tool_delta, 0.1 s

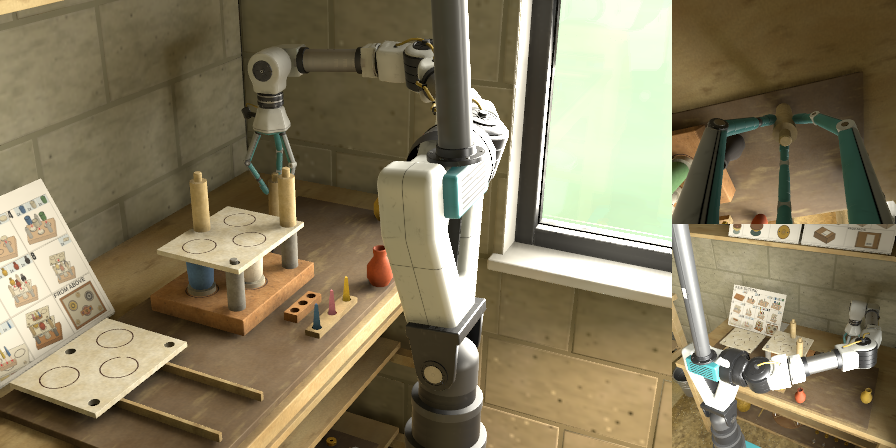R -157 778 1934, 0 100 0, 94 0 33, 29, tips 0 -19 199, 18 11 199, -19 12 199. Base. Camera 887, -1 41 91, 100 2 0

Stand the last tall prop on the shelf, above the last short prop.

R486493447500500500485t500514496i483490493m516490494 B500500500
